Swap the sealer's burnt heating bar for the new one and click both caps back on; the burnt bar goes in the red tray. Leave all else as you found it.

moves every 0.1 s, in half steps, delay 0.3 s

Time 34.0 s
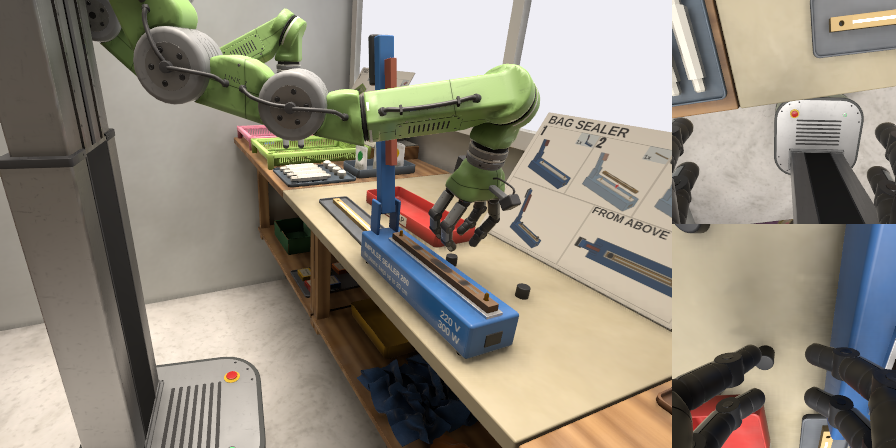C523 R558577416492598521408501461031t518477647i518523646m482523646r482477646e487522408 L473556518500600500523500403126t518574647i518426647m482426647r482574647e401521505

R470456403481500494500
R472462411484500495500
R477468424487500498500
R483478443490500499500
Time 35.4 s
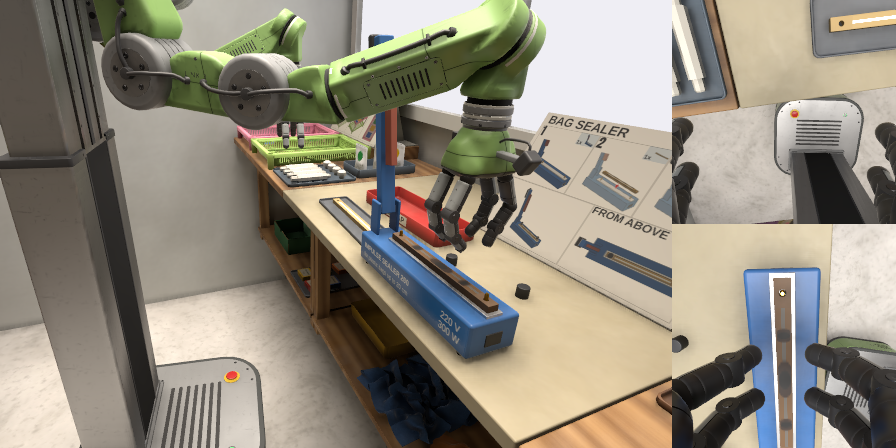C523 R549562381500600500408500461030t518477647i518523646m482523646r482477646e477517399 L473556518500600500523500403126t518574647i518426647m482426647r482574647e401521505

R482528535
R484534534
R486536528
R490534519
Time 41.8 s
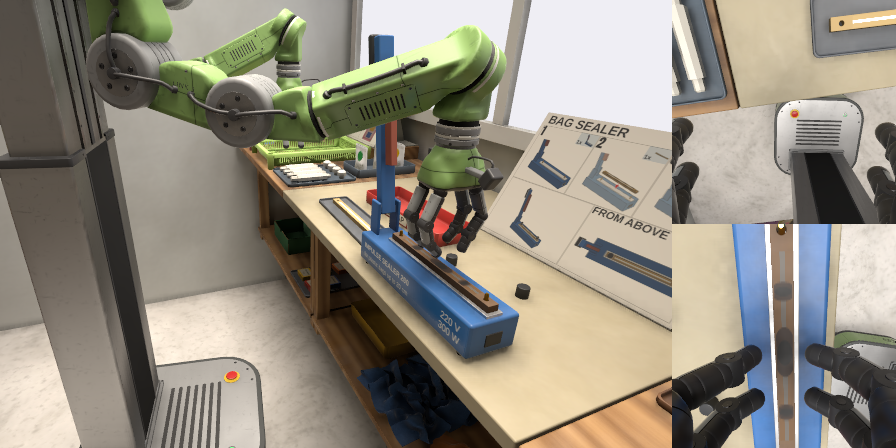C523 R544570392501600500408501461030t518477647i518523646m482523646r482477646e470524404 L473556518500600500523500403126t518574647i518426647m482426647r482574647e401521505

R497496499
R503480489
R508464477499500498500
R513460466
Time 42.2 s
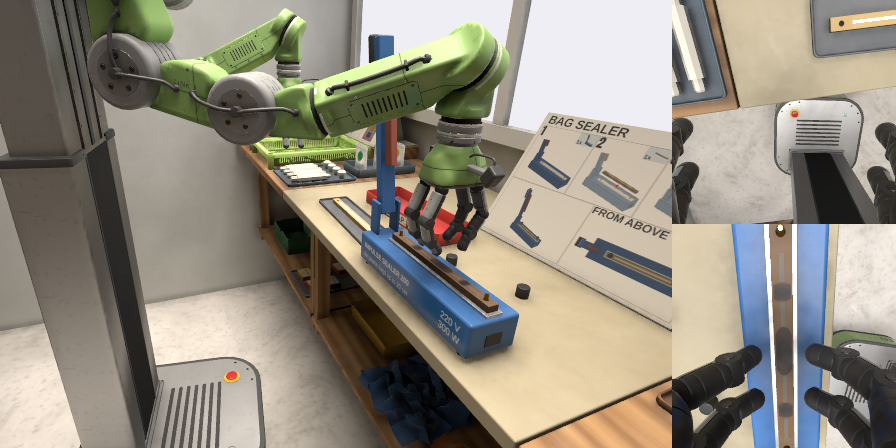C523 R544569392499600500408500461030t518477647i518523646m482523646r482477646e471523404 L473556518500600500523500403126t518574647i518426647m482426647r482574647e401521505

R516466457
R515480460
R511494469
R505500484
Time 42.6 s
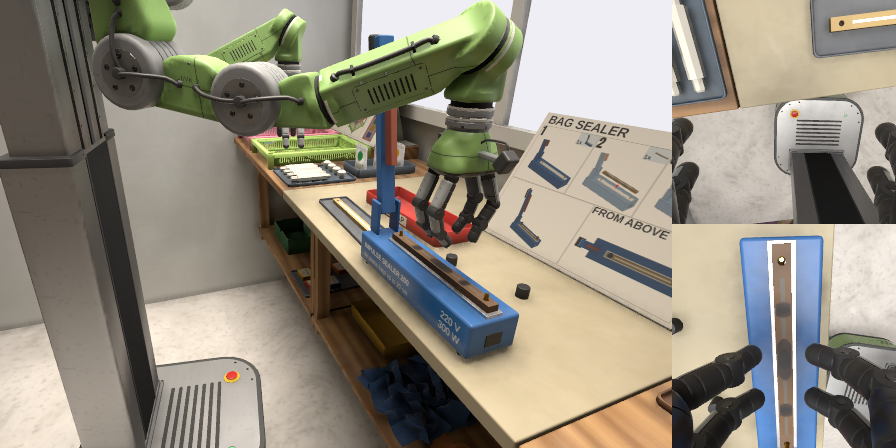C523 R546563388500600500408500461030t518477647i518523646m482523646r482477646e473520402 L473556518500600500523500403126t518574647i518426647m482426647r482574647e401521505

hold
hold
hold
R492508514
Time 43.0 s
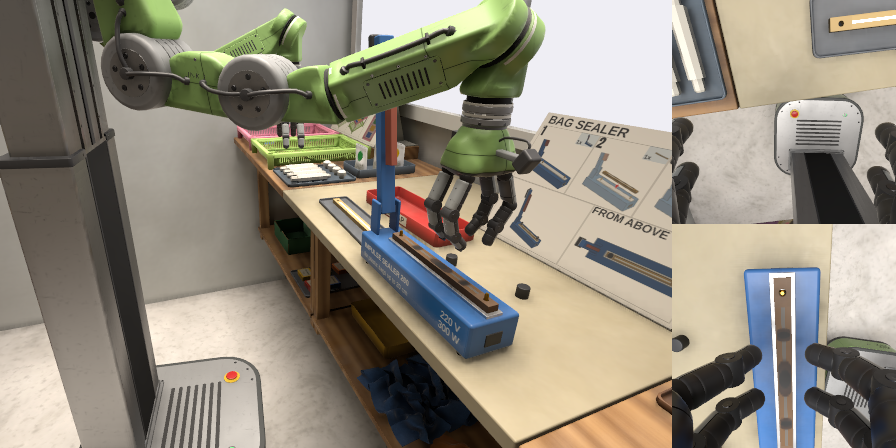C523 R549561381500600500408500461030t518477647i518523646m482523646r482477646e476517399 L473556518500600500523500403126t518574647i518426647m482426647r482574647e401521505

R487520527
R484528534
R482530535
R484534534
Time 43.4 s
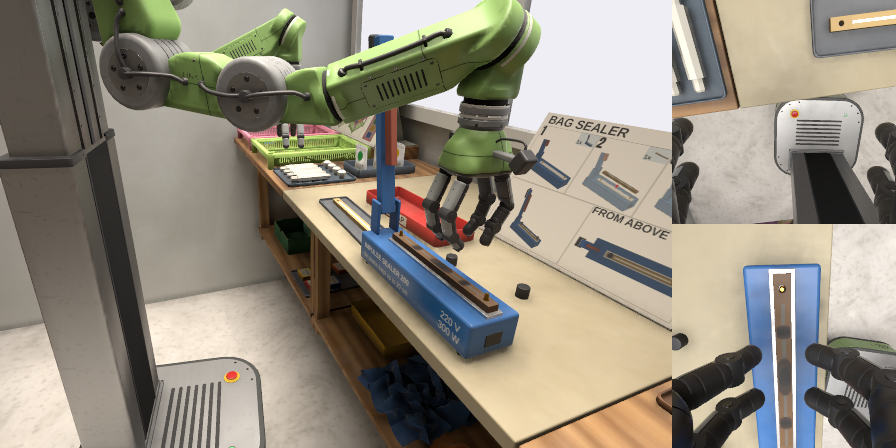C523 R548563383500600500408500461030t518477647i518523646m482523646r482477646e476518399 L473556518500600500523500403126t518574647i518426647m482426647r482574647e401521505

R486536528
R488534520
R493530513
R495526507
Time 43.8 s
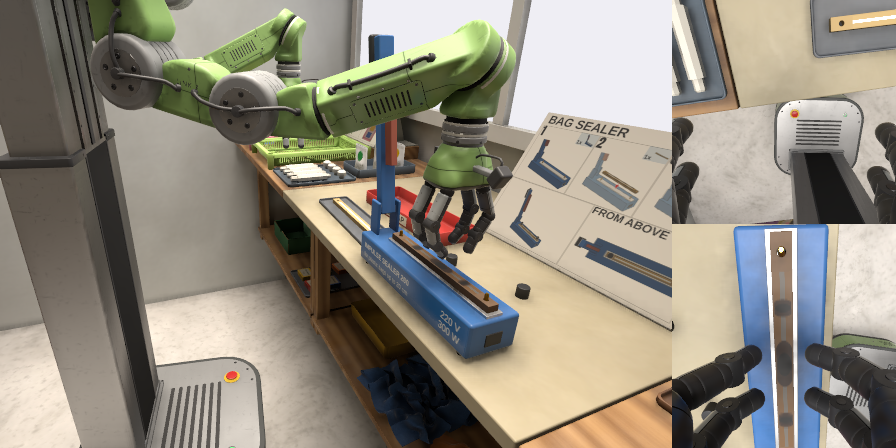C523 R545569390500600500408500461030t518477647i518523646m482523646r482477646e472523403 L473556518500600500523500403126t518574647i518426647m482426647r482574647e401521505

R497522504
R496518502
R498512501
R497506499
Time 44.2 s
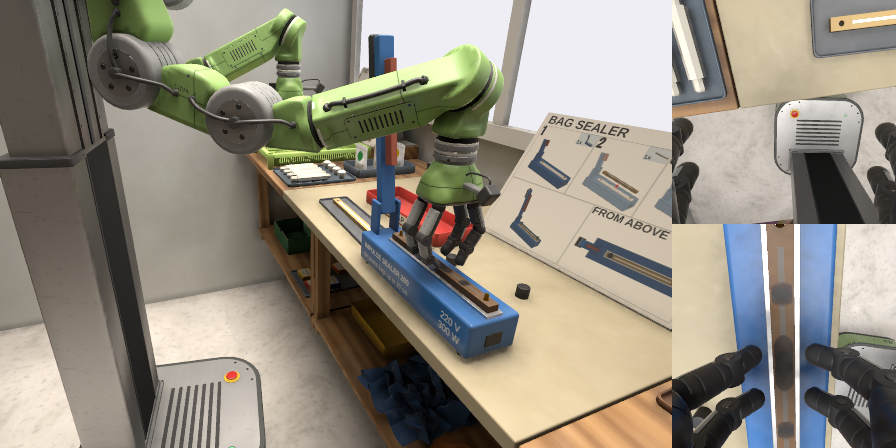C523 R544576392500600500408500461030t518477647i518523646m482523646r482477646e470527404 L473556518500600500523500403126t518574647i518426647m482426647r482574647e401521505

hold
hold
R498498501
hold
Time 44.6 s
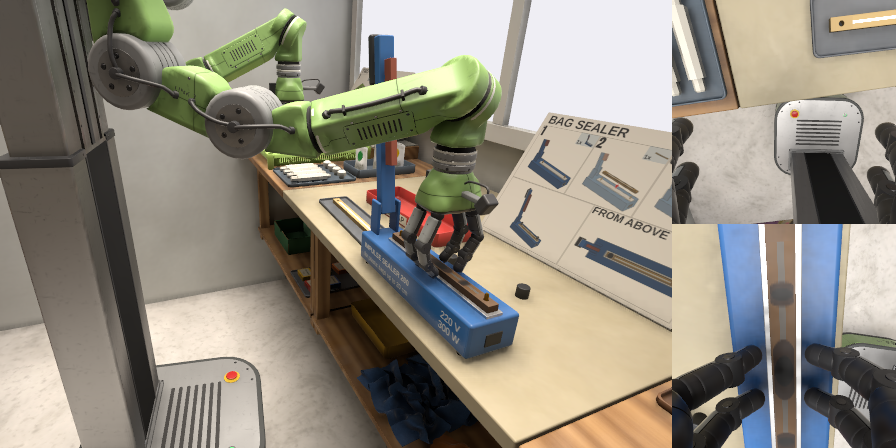C523 R544578392500600500408500461030t518477647i518523646m482523646r482477646e469528404 L473556518500600500523500403126t518574647i518426647m482426647r482574647e401521505

R498486501
R498472501
R497464499502498499500
R497462499
R497466499500500500500
R500474500
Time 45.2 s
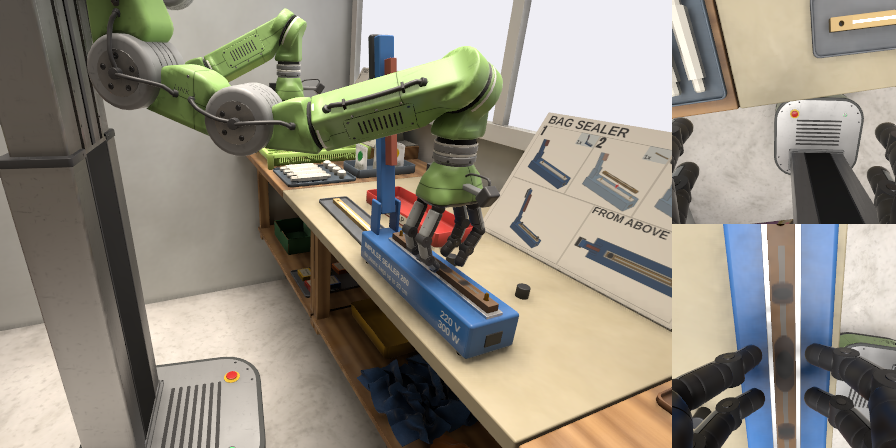C523 R544575392500600500408500461030t518477647i518523646m482523646r482477646e469527404 L473556518500600500523500403126t518574647i518426647m482426647r482574647e401521505

hold
R498496501
hold
hold
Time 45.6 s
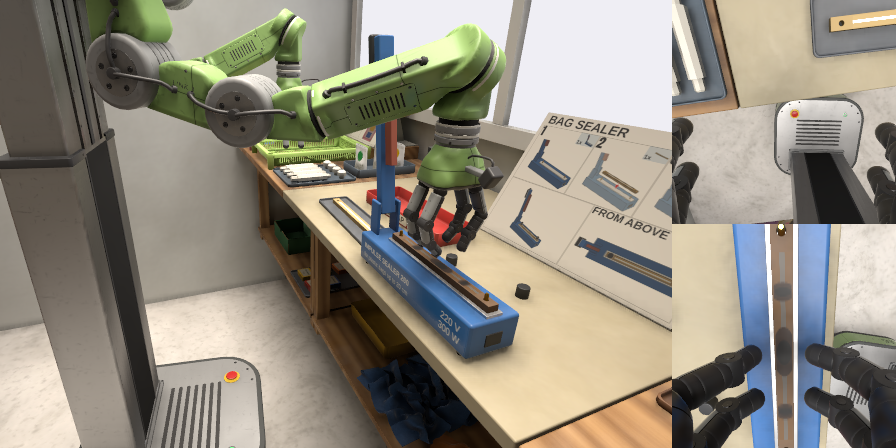C523 R544569392501600500408501460030t518477647i518523646m482523646r482477646e470524404 L472556518500600500523500403126t518574647i518426647m482426647r482574647e401521505

R497510504
R495522507
R494528506
R496526502
R498524501
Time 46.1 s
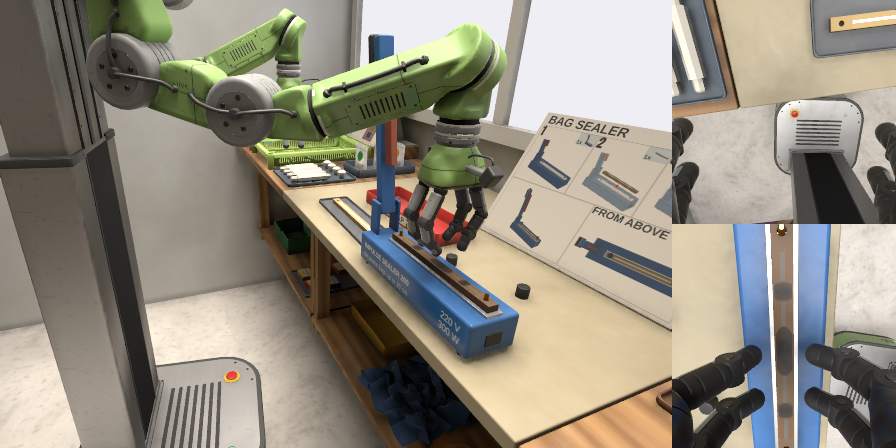C523 R544570392500600500408501460030t518477647i518523646m482523646r482477646e470524404 L473556518500600500523500403126t518574647i518426647m482426647r482574647e401521505

R498518501
R498514501500500500500
R498512501
hold
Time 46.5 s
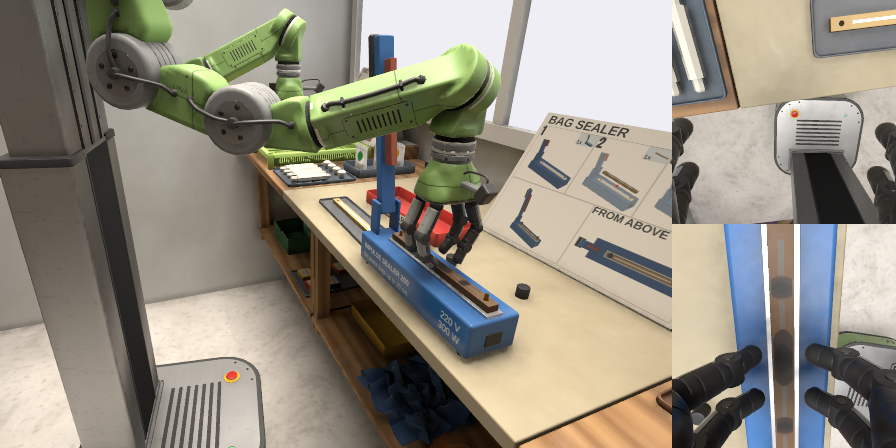C523 R544576393500600500408500460030t518477647i518523646m482523646r482477646e469527404 L473556518500600500523500403126t518574647i518426647m482426647r482574647e401521505

hold
hold
hold
R497500499t500505500i500496500m500496500r500504500
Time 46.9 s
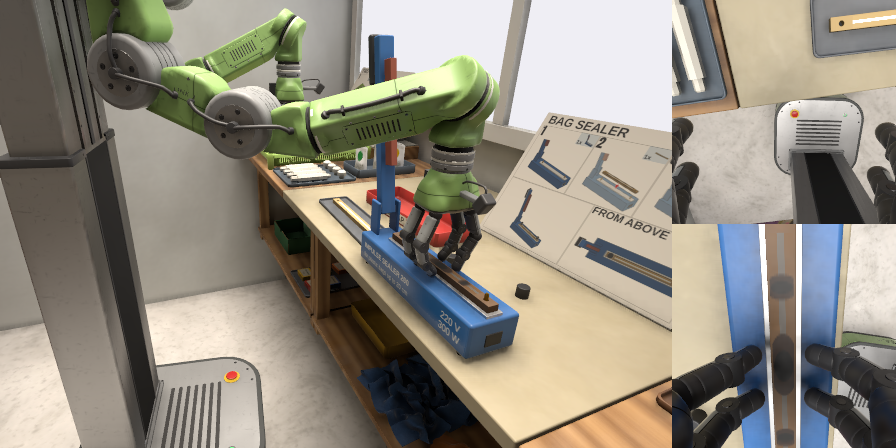C523 R544578393500600500408500460030t518477647i518523646m482523646r482477646e469529404 L473556518500600500523500403126t518574647i518426647m482426647r482574647e401521505

R499502498
Rt500505500i500496500m500496500r500504500
Rt500505500i500496500m500496500r500504500
Rt500505500i500496500m500496500r500504500
Rt500505500i500496500m500496500r500504500
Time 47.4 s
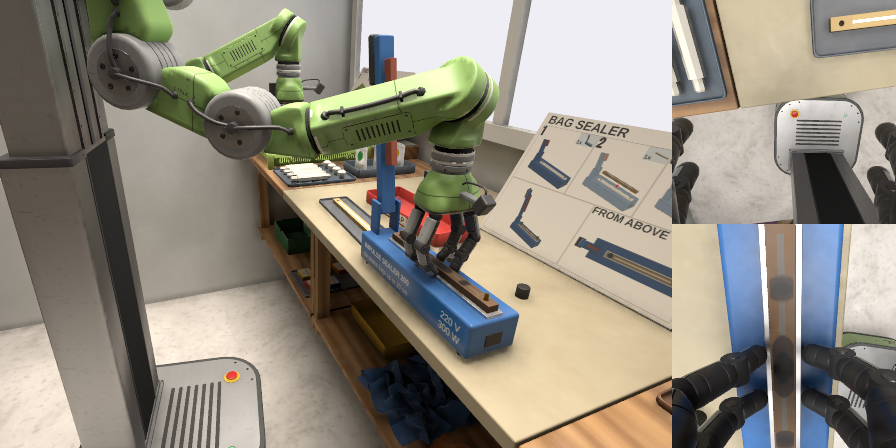C523 R544579393500600500408500460023t518481647i518520646m482520646r482480646e469529404 L473556518500600500523500403126t518574647i518426647m482426647r482574647e401521505

Rt501500500i500496500m500496500r500504500
Rt500499500i500501500m500501500r500504500
Rt500502500i500499500m500499500r500501500
R498498501t500516494i500481492m500481492r500518492
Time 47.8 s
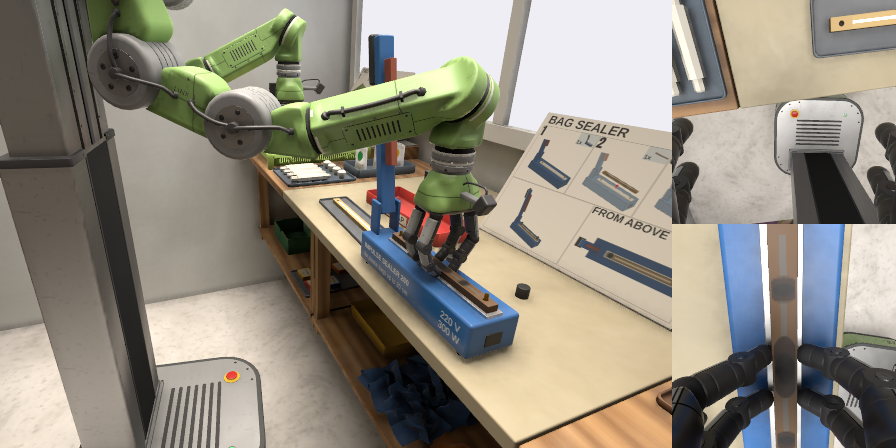C523 R544579393500600500408500460015t519485647i518517647m482517647r482484647e469529404 L473556518500600500523500403126t518574647i518426647m482426647r482574647e401521505

R498492501t500528485i500463479m500463479r500535479
R496482502t500534478i500454467m500454467r500546466
R496470502
R496462500i500456468m500456469r500543468
R496468500
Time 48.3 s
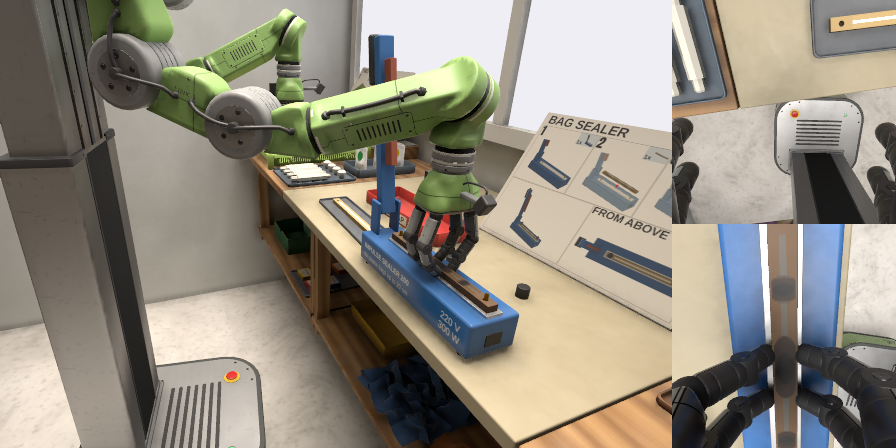C523 R544579393500600500408500460012t519487646i518516646m482515646r482485647e469529404 L473556518500600500523500403126t518574647i518426647m482426647r482574647e401521505

R498474501500502500500
R500484500
R500492500
hold
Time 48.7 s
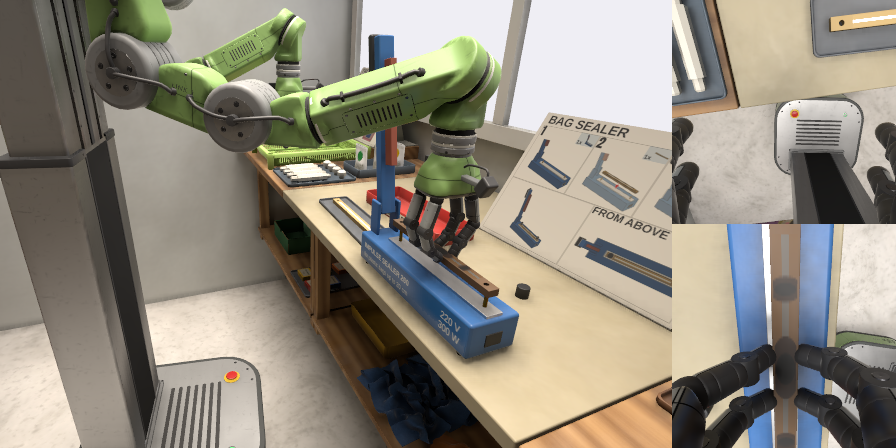C523 R544572393500600500408500460011t519488646i518515646m482514646r482487646e469526404 L472556518500600500523500403126t518574647i518426647m482426647r482574647e401521505

hold
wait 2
R507482512
R516464525
R529440541
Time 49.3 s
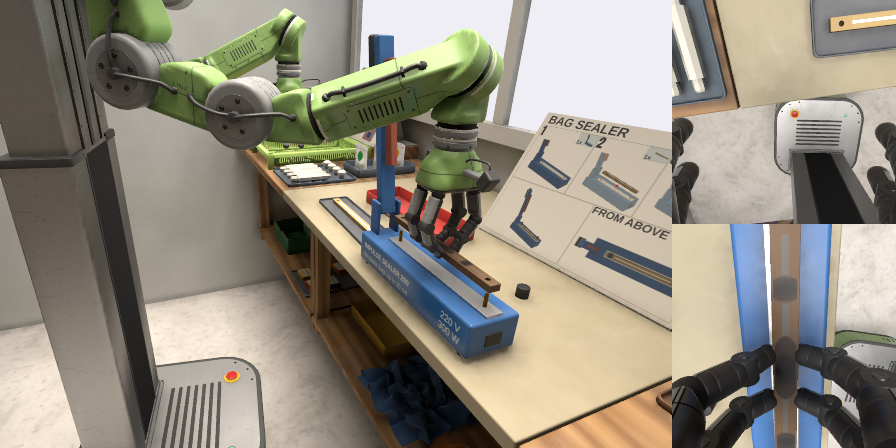C523 R544571393500600500408500461011t519488646i518515646m482514646r482487646e469525404 L473556518500600500523500403126t518574647i518426647m482426647r482574647e401521505

R534426550
R534412559
R528412564
R519414569500502500500
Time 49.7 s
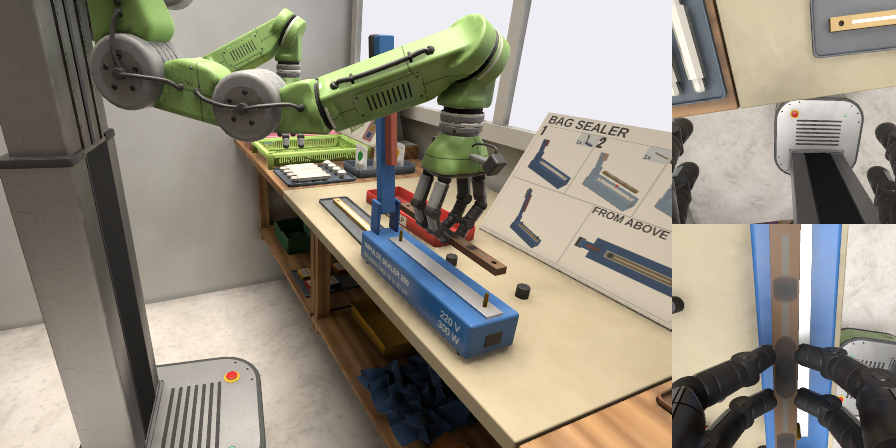C523 R547564397500600500408500461011t519488646i518515646m482514646r482487646e473521405 L473556518500600500523500403126t518574647i518426647m482426647r482574647e401521505

R512416573
R503420578
R499424582
R490432587
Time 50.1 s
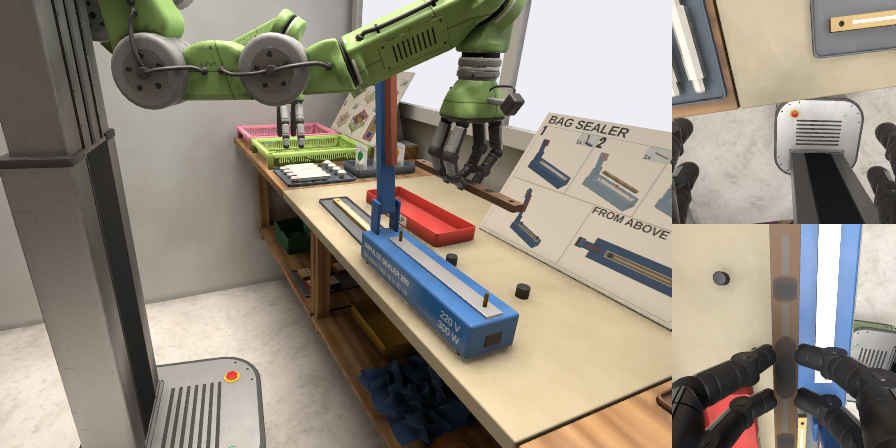C523 R554547410500600500408500461011t519488646i518515646m482514646r482487646e481509410 L473556518500600500523500403126t518574647i518426647m482426647r482574647e401521505

R483436591
R475444593
R472452595
R467464598
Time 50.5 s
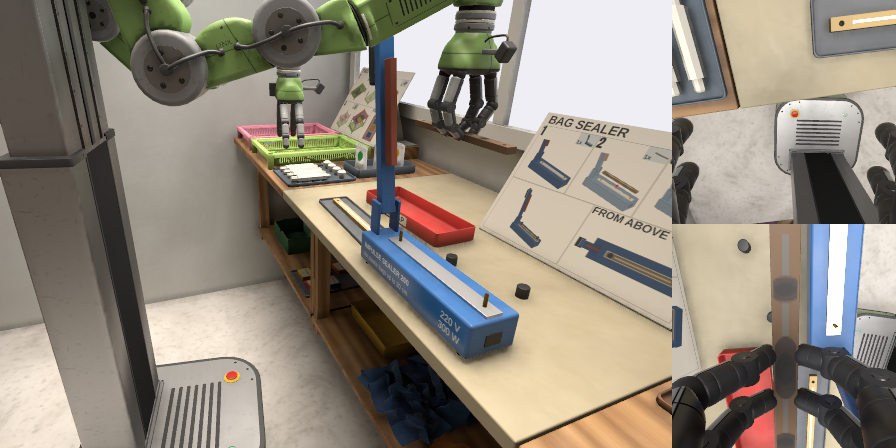C523 R555533425500600500408500462011t519488646i518515646m482514646r482487646e483496418 L473556518500600500523500403126t518574647i518426647m482426647r482574647e401521505

R461474601
R459490600
R459504600503498501500
R461524596503496501500
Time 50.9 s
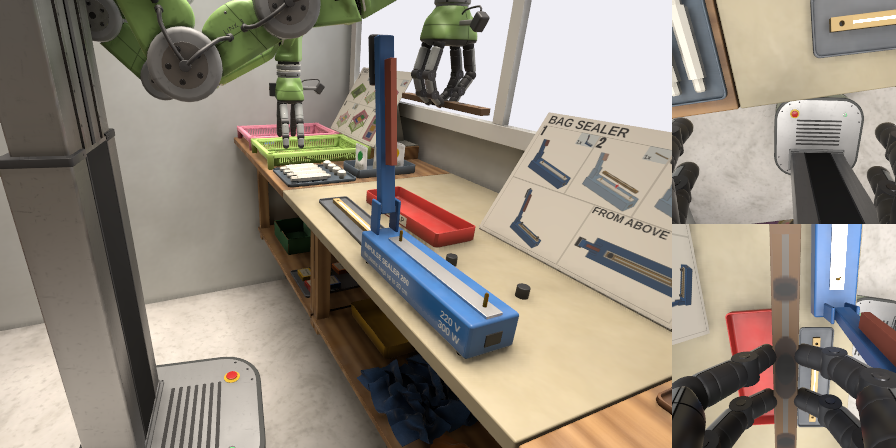C523 R550522445500600500408500462011t519488646i518515646m482514646r482487646e481487426 L473556518500600500523500403126t518574647i518426647m482426647r482574647e401521505

R464542590
R473564576500498500500e494548535
R484580563500498500500e497550531
R497592549502498499500e502554524
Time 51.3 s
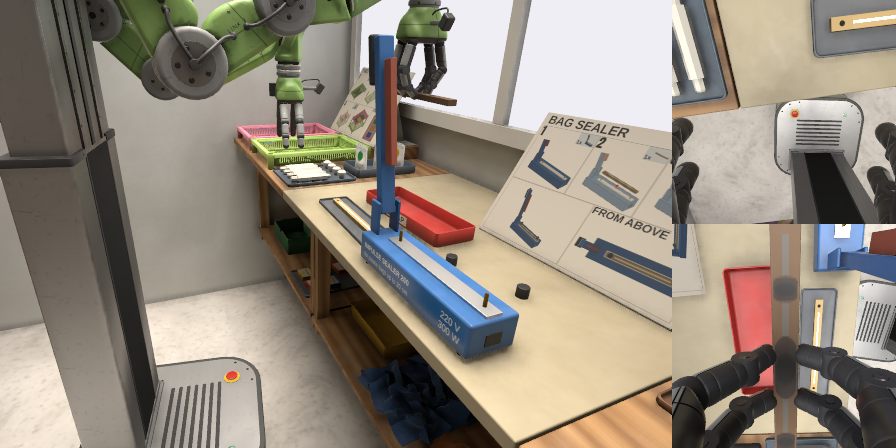C523 R541522469500600500408500461011t519488646i518515646m482514646r482487646e478488435 L472556519500600500523500403126t518574647i518426647m482426647r482574647e401521505

R509598538502498499500e508558519
R520602524502498499500
R529604512502498499500
R538602502
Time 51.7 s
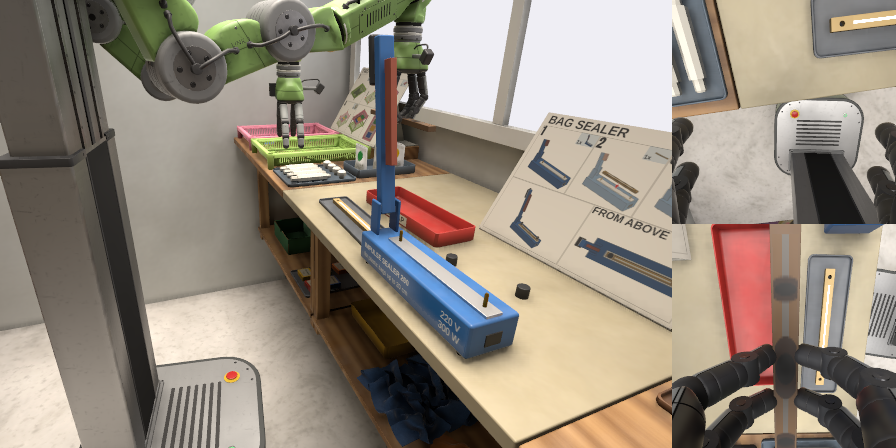C523 R538538483500600499409499459011t519488646i518515646m482514646r482487646e477498442 L472556519500600500523500403126t518574647i518426647m482426647r482574647e401521505

R543598495503498496500
R543588491503498496500
R539574488
R531552490
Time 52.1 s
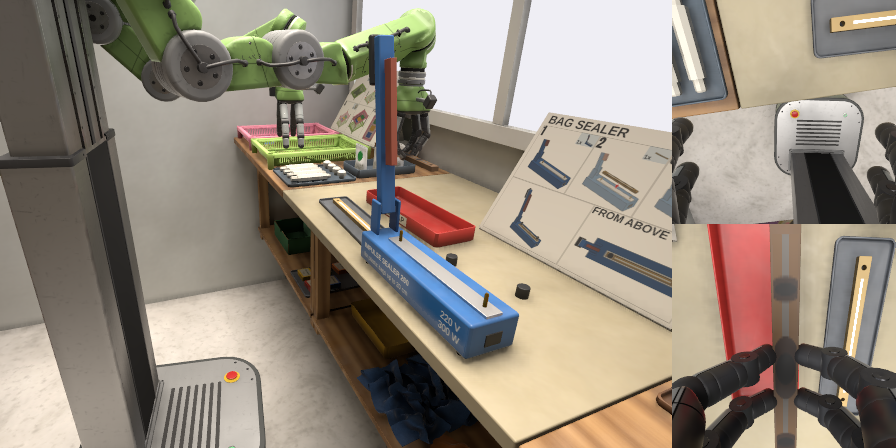C523 R544560487499600499409498458011t519488646i518515646m482514646r482487646e481509445 L473556519500600500523500403126t518574647i518426647m482426647r482574647e402521505

R521534493
R511516494
hold
hold
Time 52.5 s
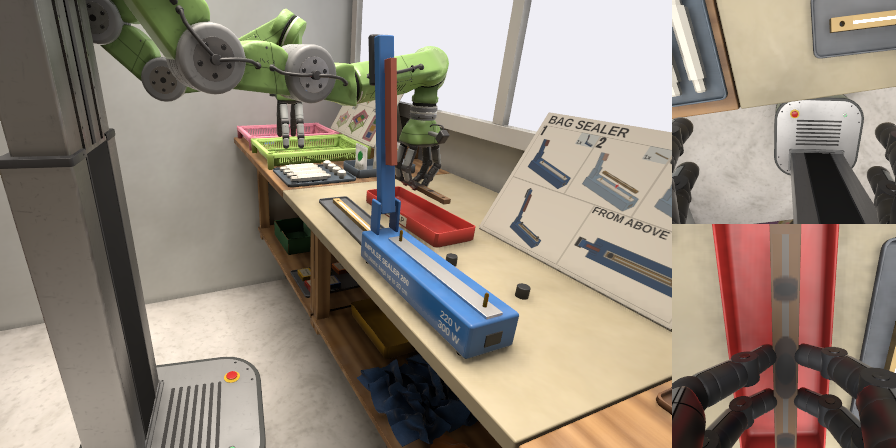C523 R552576486499600499410499457011t519488646i518515646m482514646r482487646e486513445 L473556519500600500523500403126t518574647i518426647m482426647r482574647e401521505

Ri500455467r500542470
hold
hold
R501498497
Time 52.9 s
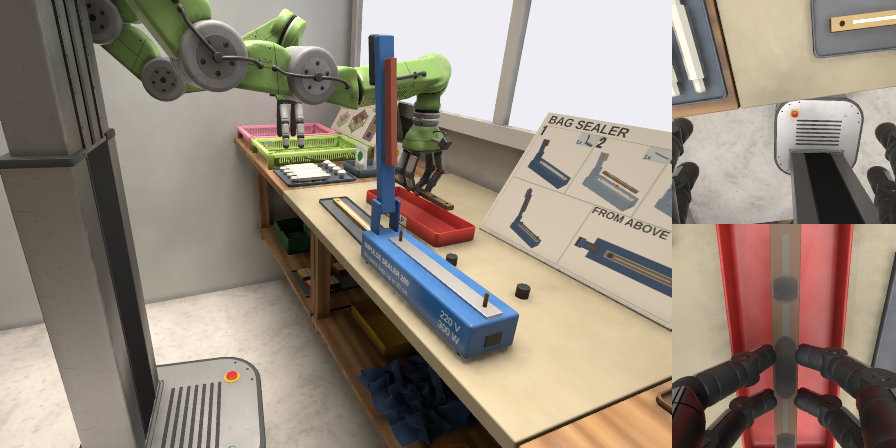C523 R553578486500600500410500457011t519488646i518515646m482514646r482487646e487514445 L472556519500600500523500403126t518574647i518426647m482426647r482574647e401521505

R500498496
hold
hold
hold
R496514497e503494501
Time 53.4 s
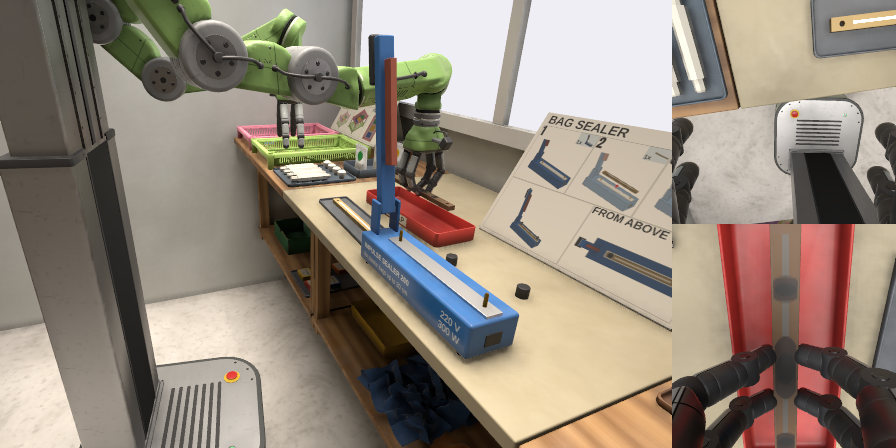C523 R553578485500600500410500457011t519488646i518515646m482514646r482487646e487514445 L473556519500600500523500403126t518574647i518426647m482426647r482574647e402521505

R494530497e500502500 Le503498501
R494542497
R496544497
R497538499
R496532497
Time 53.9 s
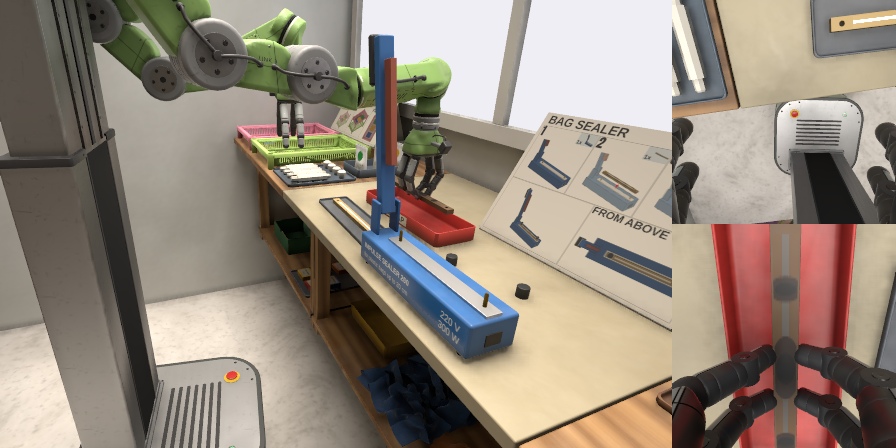C523 R553580485500600500410500457011t519488646i518515646m482514646r482487646e487514445 L473556519500600500523500403126t518574647i518426647m482426647r482574647e402521505

R497524499
R499518498
R499514498
R498512496
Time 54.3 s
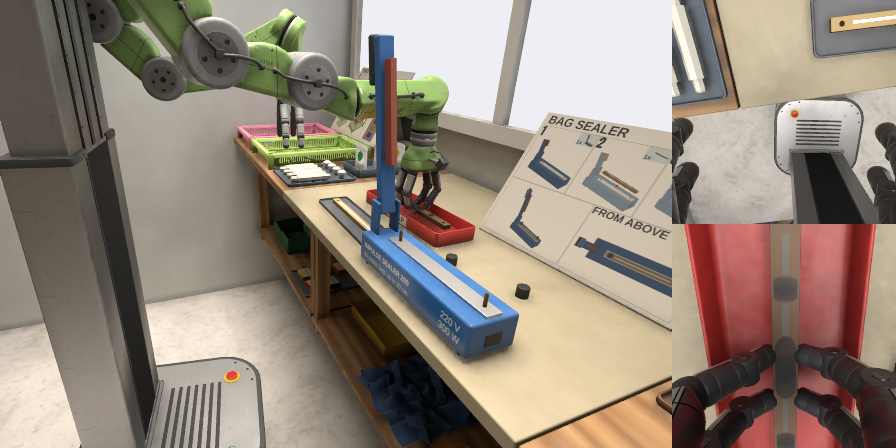C523 R553590485500600500410500457011t519488646i518515646m482514646r482487646e487517445 L473556519500600500523500403126t518574647i518426647m482426647r482574647e401521505

R499506498
hold
hold
hold
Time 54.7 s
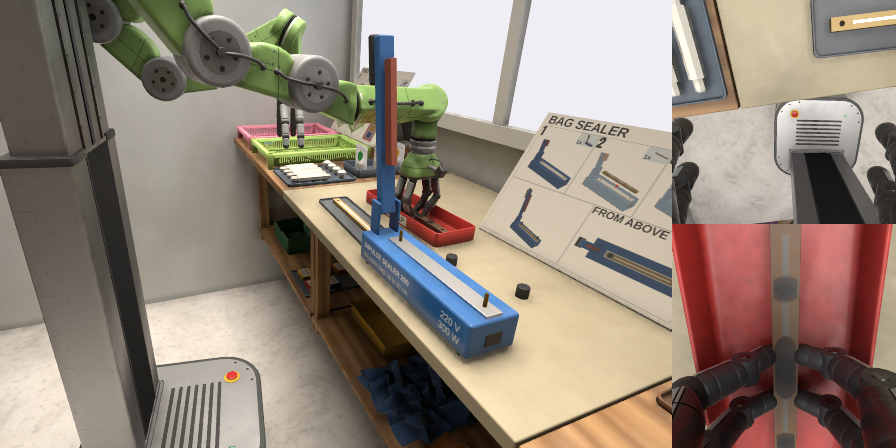C523 R553594485500600500410500457011t519488646i518515646m482514646r482487646e488517445 L473556519500600500523500403126t518574647i518426647m482426647r482574647e401521505

hold
R497500499t499525486i500463477m500464478r500534479
Rt500509496i500486495m500486495r500513495
Rt500499500i500500501m500500501r500500501
Rt500499500i500501500m500501500r500499500
Rt500499500i500502500m500502500r500499500
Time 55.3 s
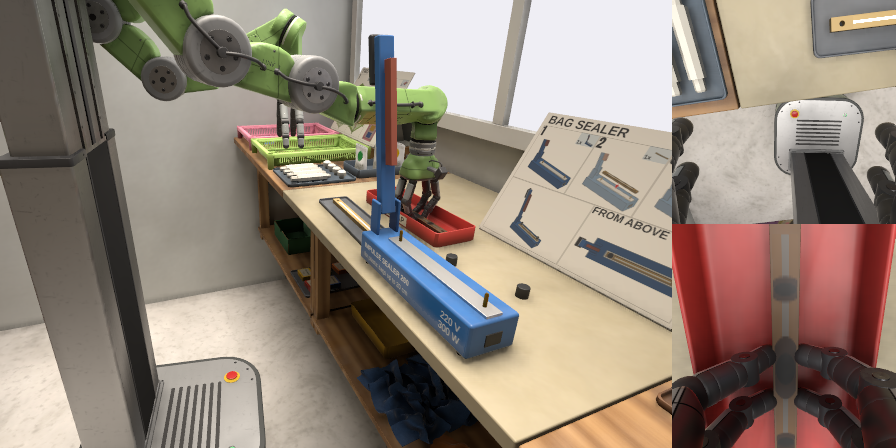C523 R553594485500600500410500457011t518488646i518515646m482514646r482487646e488518445 L472556519500600500523500403126t518574647i518426647m482426647r482574647e401521505

R498500496t500499499i500502499m500502499r500499499
R498488496t500495499i500506499m500505499r500495499
R498474496t500493500i500507500m500507500r500493500
R499462498500500500500t500495500i500504500m500504500
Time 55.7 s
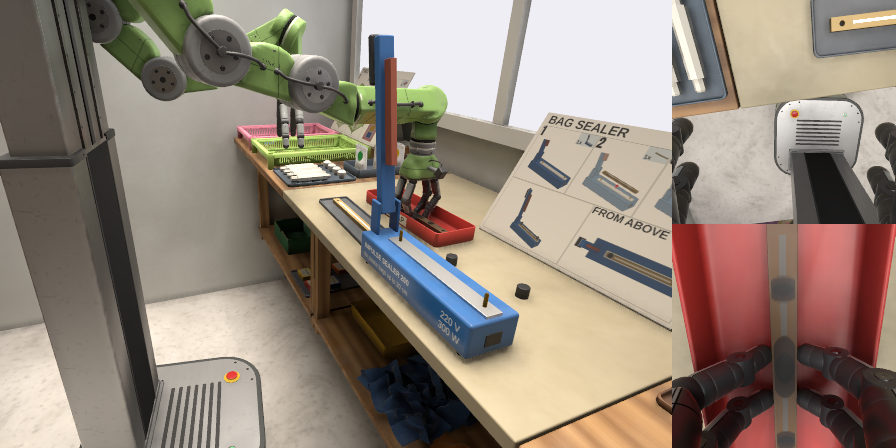C523 R553594485500600500410500457016t519485647i518517646m482517646r482484647e488517445 L472556519500600500523500403126t518574647i518426647m482426647r482574647e401521505

R496458497t500498501i500501501r500497501
R494460497
R485466494
R465470482m500500501
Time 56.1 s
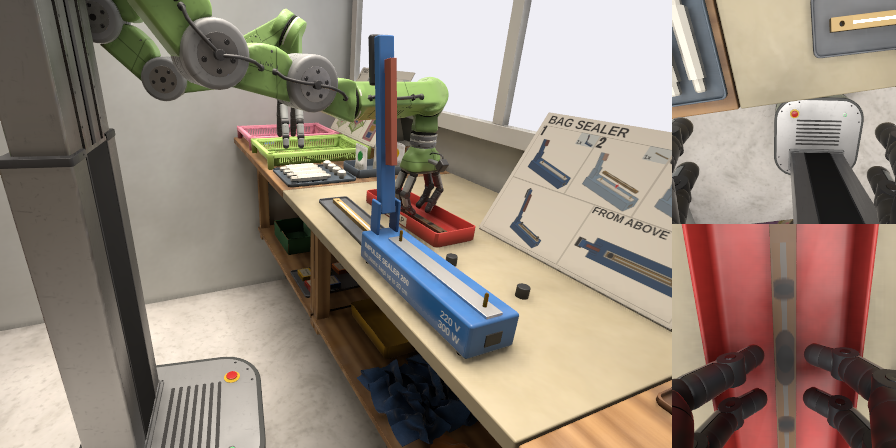C523 R553589485500600500410500457028t519478646i518523646m482522646r482478646e487517444 L473556519500600500523500403126t518574647i518426647m482426647r482574647e401521505

R443470470500502500500
R421470459498504501500
R413470456499506503500
R416474459499508503500
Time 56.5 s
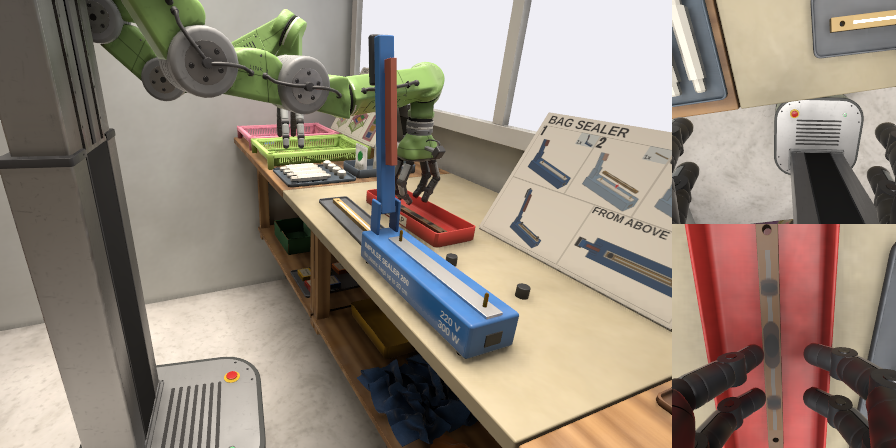C523 R548582482501600500410501457028t519478647i518522647m482522646r482478647e483518442 L473557519500600500523500403126t518574647i518426647m482426647r482574647e401521505

R425482463499508503500
R435490469499506503500
R445498475499504503500
R458506482497504504500
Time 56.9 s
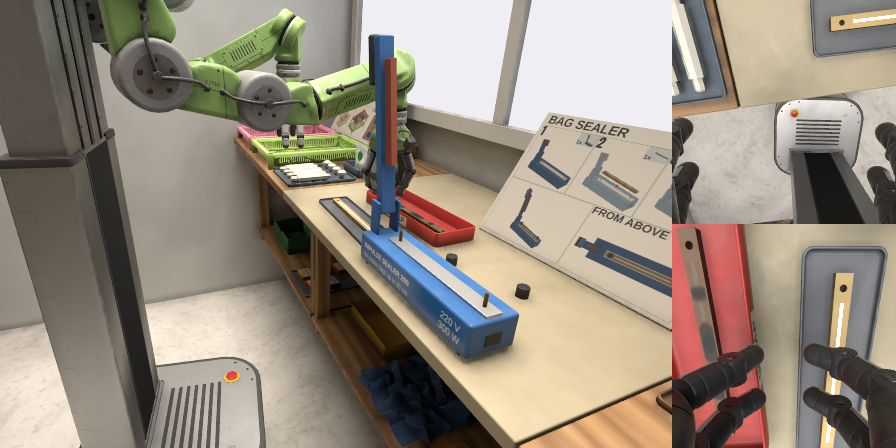C523 R531576474501600501408501462028t519478647i518522647m482522647r482478647e468524434 L472556518500600500523500403126t518574647i518426647m482426647r482574647e402521505

R472510486
R484506491
R493502495500500500500
hold
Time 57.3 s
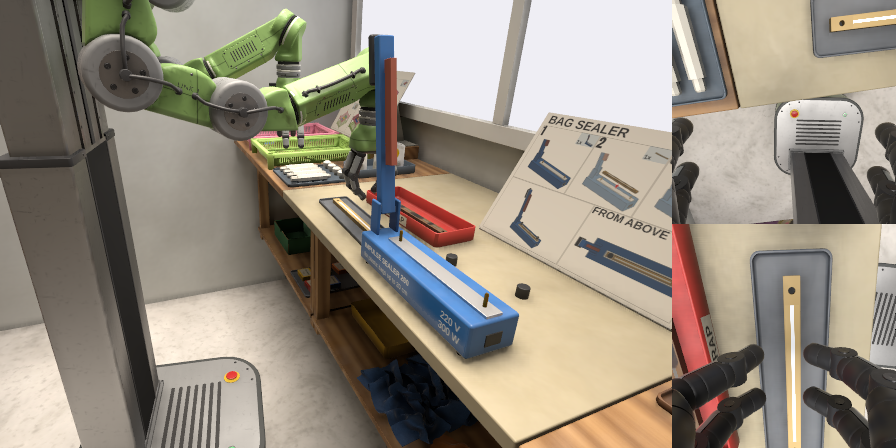C523 R522575470500600501406501465028t519478647i518522647m482522647r482478647e458527428 L472556519500600500523500403126t518574647i518426647m482426647r482574647e402521505

hold
R493510513t500499500i500501500m500501500r500499500
R487520527
R482528535
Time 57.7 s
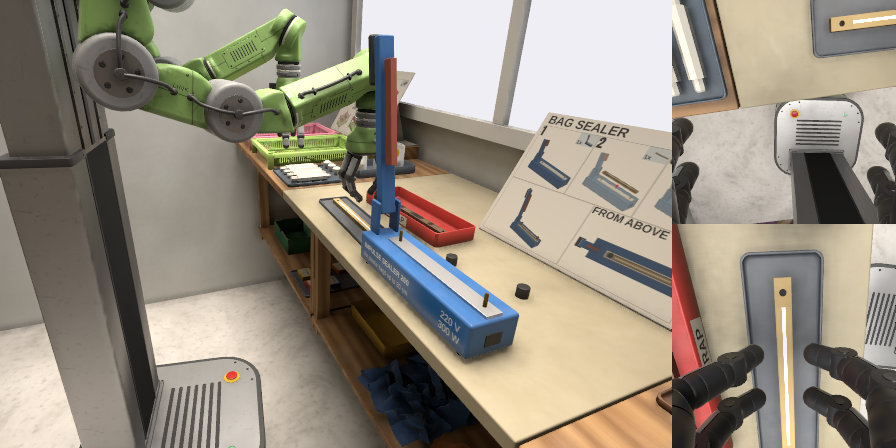C523 R520576469500600500406500465028t519478647i518522647m482522647r482478647e456528427 L473556519500600500523500403126t518574647i518426647m482426647r482574647e402521505

R483528536500498500500
R484532534
R487536530
R488536520
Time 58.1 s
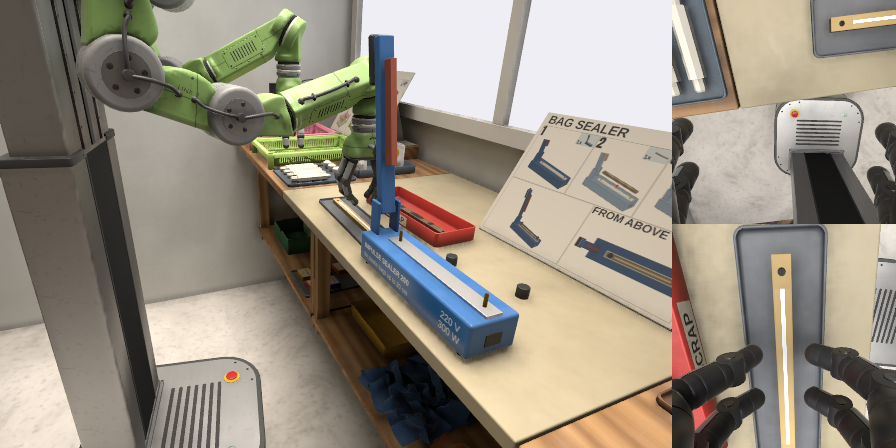C523 R518581474500600500406500465029t519478647i518523647m482523647r482477647e457529429 L473556519500600500523500403126t518574647i518426647m482426647r482574647e402521505

R493532513
R495526507
R496522502
R497518499
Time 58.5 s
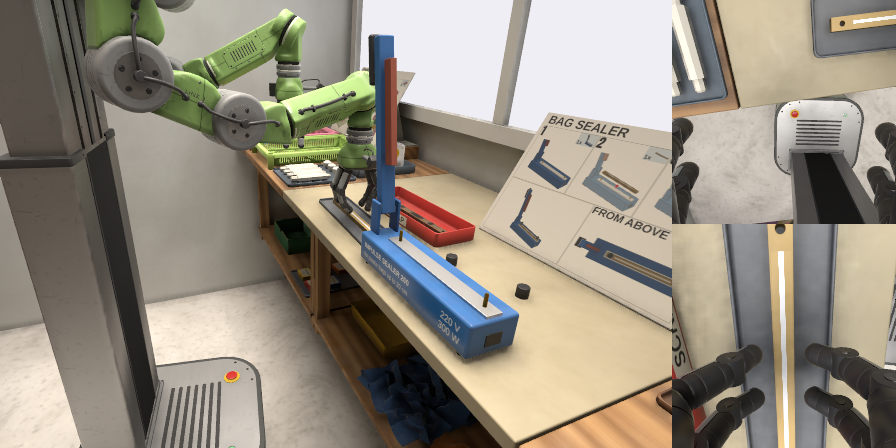C523 R515588480499600500407499464030t519477647i518523647m482523647r482477647e457532431 L473556519500600500523500403126t518574647i518426647m482426647r482574647e402521505

R497514499
hold
hold
hold
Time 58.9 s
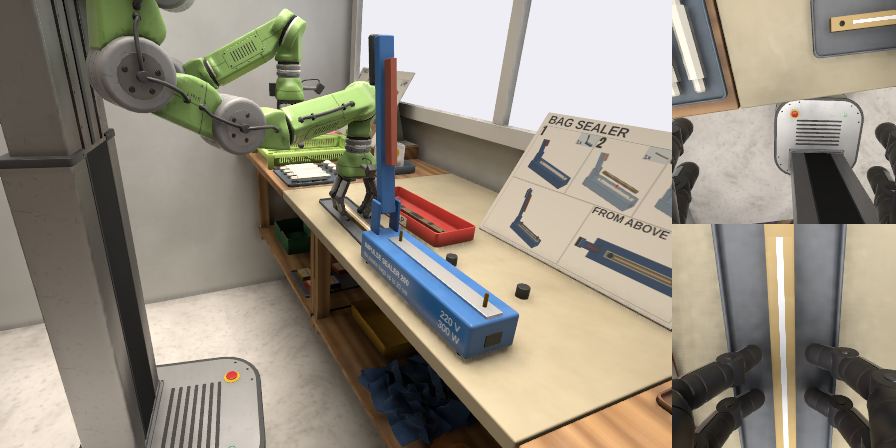C523 R515593481500600500407499464030t519477647i518523647m482523647r482477647e456534431 L472556519500600500523500403126t518574647i518426647m482426647r482574647e402521505

R499500498
Rt500504500i500497500m500496500r500504500
Rt500506500i500494500m500494500r500506500
R498502501t500506500m500494500
Rt500506500i500494500m500494500r500506500
Rt500506500i500494500m500494500r500506500
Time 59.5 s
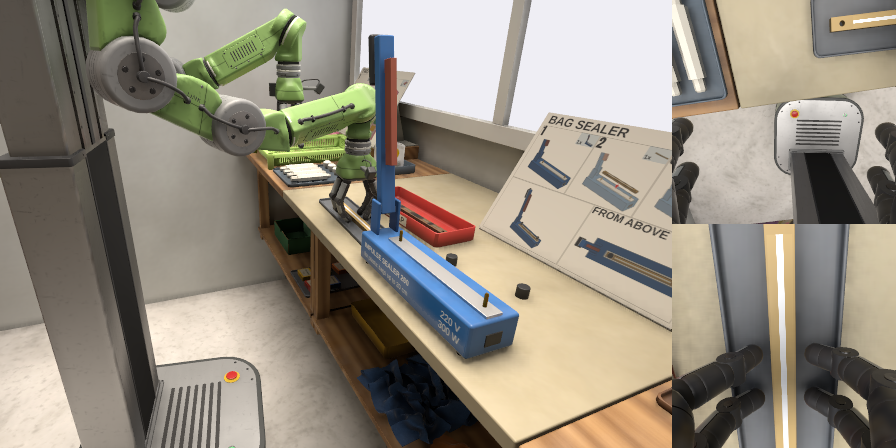C523 R515594481500600500407500464028t519478647i518523647m482523647r482477647e456535431 L472556519500600500523500403126t518574647i518426647m482426647r482574647e402521505

Rt500503500i500494500m500494500r500506500
Rt500502499i500498499m500498499r500502499
Rt500515493i500480491m500480491r500519491
Rt500527485i500463478m500463478r500536478
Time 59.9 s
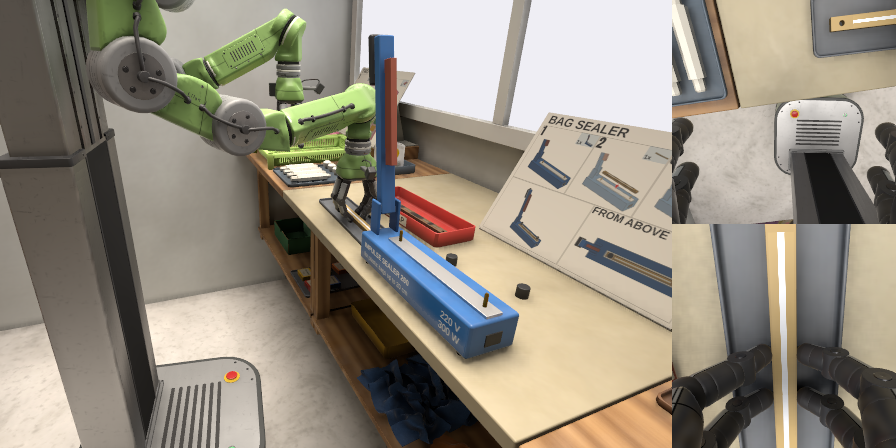C523 R515594481500600500407500464015t519485647i518517647m482517647r482484647e456535431 L472556519500600500523500403126t518574647i518426647m482426647r482574647e402521505

Rt500535478i500453466m500453466r500546466
Rr500545467
R498492496t500533479i500454467r500544468
R499482498m500455467
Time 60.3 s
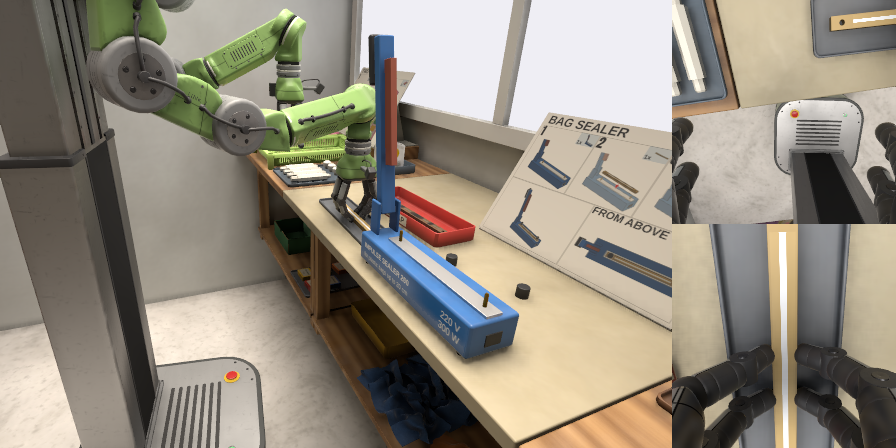C523 R515594481500600500407500464012t519487647i518515647m482515647r482486646e456535431 L472556519500600500523500403126t518574647i518426647m482426647r482574647e402521505

R500472500
R500468500
R497470499
R497476499
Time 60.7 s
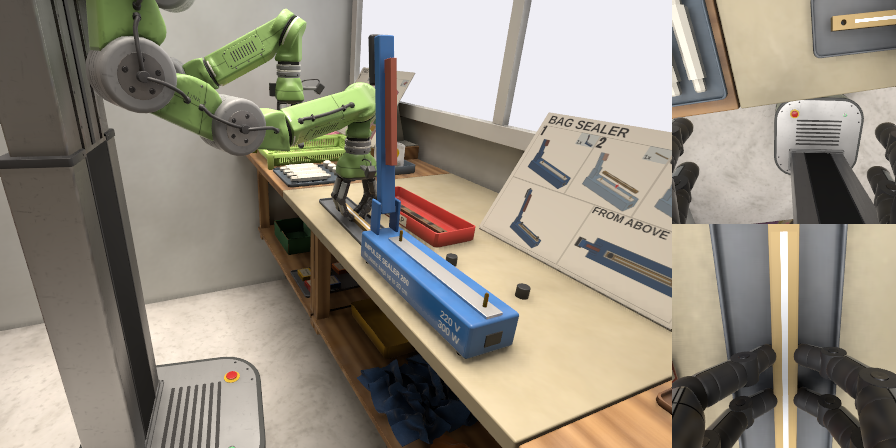C523 R515593481500600500407500464011t519488646i518515646m482514646r482487646e456534431 L473556519500600500523500403126t518574647i518426647m482426647r482574647e402521505

R499488498500498500500
R499496498
hold
hold
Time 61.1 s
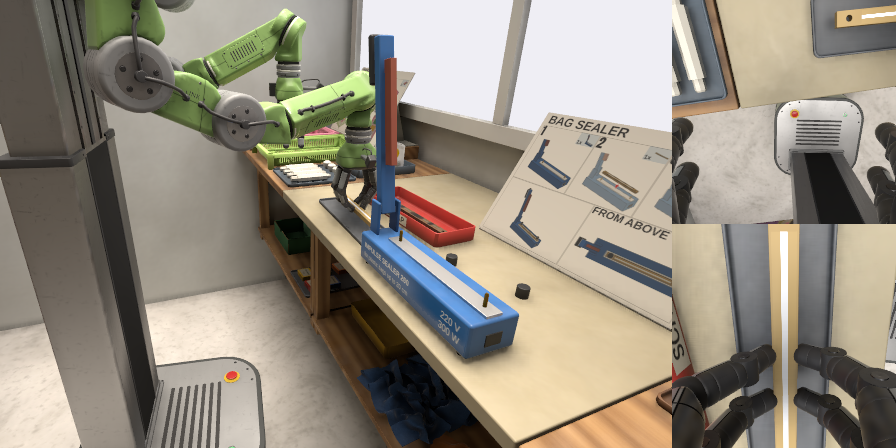C523 R515587481500600500407500464011t519488646i518515646m482514646r482487646e456532431 L472556519500600500523500403126t518574647i518426647m482426647r482574647e402521505

hold
R499478503
R498452505
R504424512
R508406511
